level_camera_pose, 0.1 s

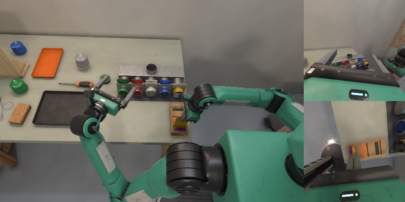R 175 827 437, -26 97 0, 0 0 100, 1. L -99 612 467, 45 7 89, 89 2 -46, 110. Base. Camera 947, 3 84 54, 100 -4 0
R544707359474597500500500600001 L475653367545507589589502454110 B500500500

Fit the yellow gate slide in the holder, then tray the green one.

R544708359474597500500500600001
